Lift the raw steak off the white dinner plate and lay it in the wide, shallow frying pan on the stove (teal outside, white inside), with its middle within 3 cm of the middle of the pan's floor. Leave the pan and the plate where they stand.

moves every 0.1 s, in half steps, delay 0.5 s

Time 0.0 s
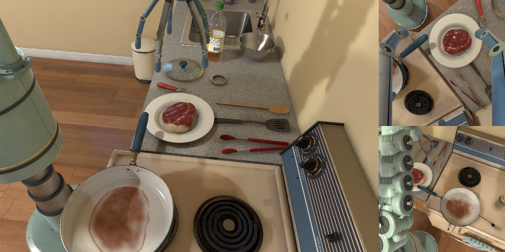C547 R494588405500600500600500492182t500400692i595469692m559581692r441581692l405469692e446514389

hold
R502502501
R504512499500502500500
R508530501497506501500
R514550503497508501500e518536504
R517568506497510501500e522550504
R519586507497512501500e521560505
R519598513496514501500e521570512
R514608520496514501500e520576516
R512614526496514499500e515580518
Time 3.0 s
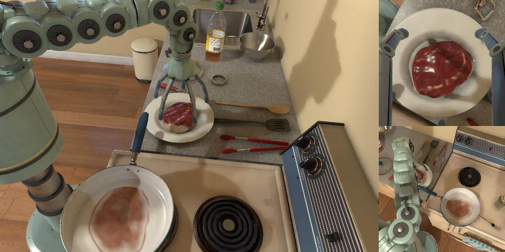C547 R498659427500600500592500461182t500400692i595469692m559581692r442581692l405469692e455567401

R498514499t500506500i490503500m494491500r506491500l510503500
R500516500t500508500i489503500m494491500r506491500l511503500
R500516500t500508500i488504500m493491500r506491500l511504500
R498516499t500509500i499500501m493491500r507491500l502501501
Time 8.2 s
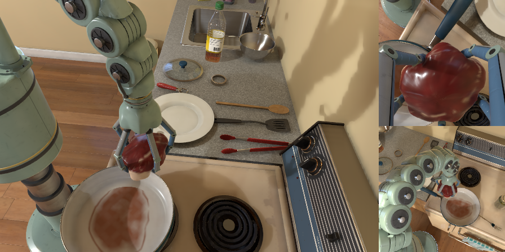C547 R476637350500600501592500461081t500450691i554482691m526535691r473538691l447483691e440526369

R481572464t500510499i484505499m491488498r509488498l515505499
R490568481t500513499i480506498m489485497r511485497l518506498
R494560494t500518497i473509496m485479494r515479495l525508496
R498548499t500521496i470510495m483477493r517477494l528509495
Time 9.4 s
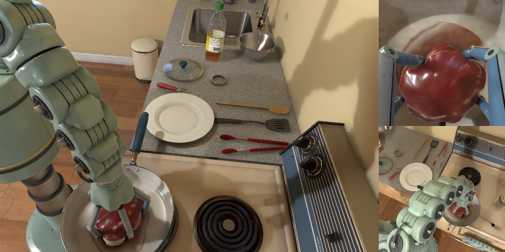C547 R463667323500600500592500462076t500452691i551483691m524533691r474536691l449484691e438545341

R500502500t500513500i480507499m489485498r512484498l520507499
R500504500t500487503i504499503m507509503r494508503l495499503
Rt500467502i529490501m525534501r477532501l470490501
Rt500464498i533489498m527537498r475535498l467489498
Rt500473497i528491496m524533495r479529495l473491496
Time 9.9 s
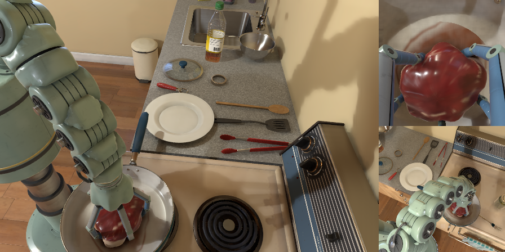C547 R463667323500600500592500462087t500448692i556482692m528538692r471540692l444482692e438545341

Rt500486498i511497498m512517495r492511497l490497498
Rt500494499i501500500m502502499r499501500l499500500
Ri497501501m497496501
R500496500t500502500
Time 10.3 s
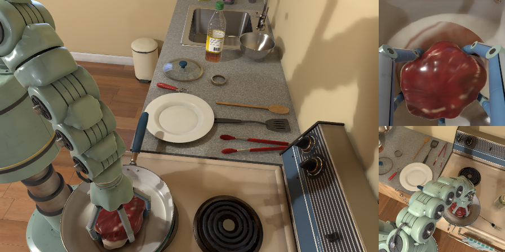C547 R463666323500600500592500462119t500431695i568478694m537550695r461553695l431478694e438545341

R500492500r501499500l501500500
R500482500
R500468500
R500450500
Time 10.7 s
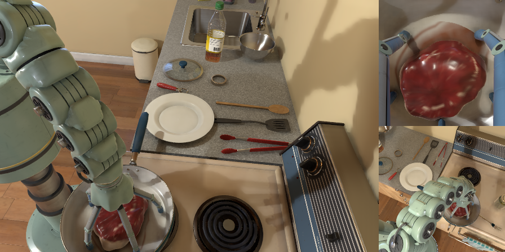C547 R463667323500600500592500461182t500403692i593470691m559582690r443579691l408470691e438546341

R502434501
R502422501
R501412498
R500412500
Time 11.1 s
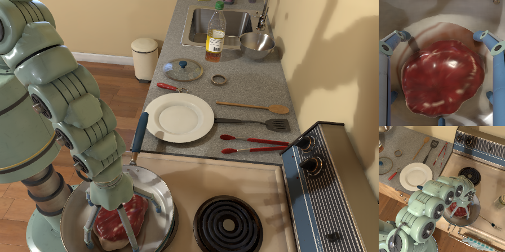C547 R463665323500600500592500462179t500405692i591470692m557578691r444577692l409470692e438544342

R503416499
R499430502
R501446498
R501466498
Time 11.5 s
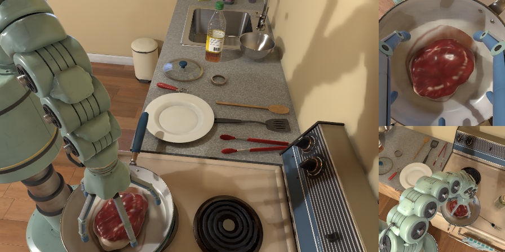C547 R463652323501600500592499461179t500405692i591470692m557578691r444577692l409470691e436533346

hold
hold
R500502500
R500500500
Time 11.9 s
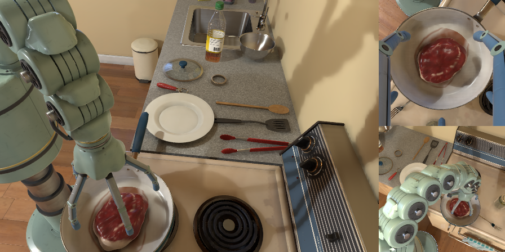C547 R463634323501600499592499461179t500405692i591470692m557578691r444577692l409470691e432521349

hold
hold
hold
hold
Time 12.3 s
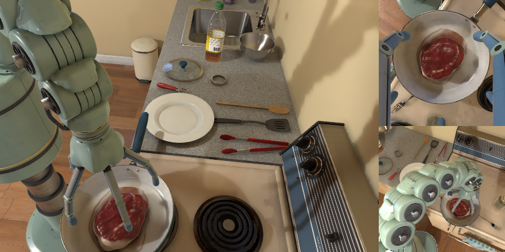C547 R463630323500600500592500462179t500405692i591470692m557578691r444577692l409470691e432519350

hold
hold
hold
hold
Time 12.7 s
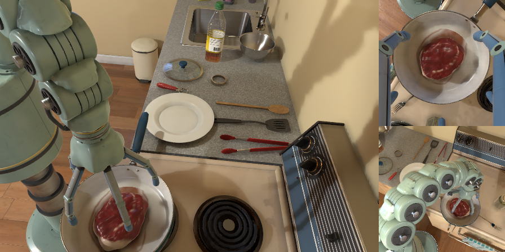C547 R463630323500600500592500462179t500405692i591470692m557578691r444577692l409470691e432519349

hold
hold
hold
hold
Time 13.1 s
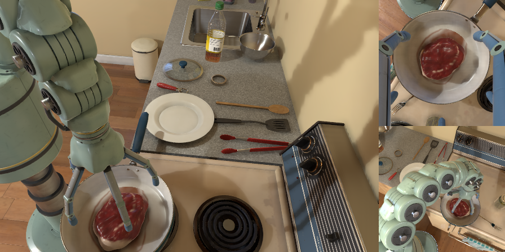C547 R463630323500600500592500461179t500405692i591470692m557578691r444577692l409470691e432519349

done
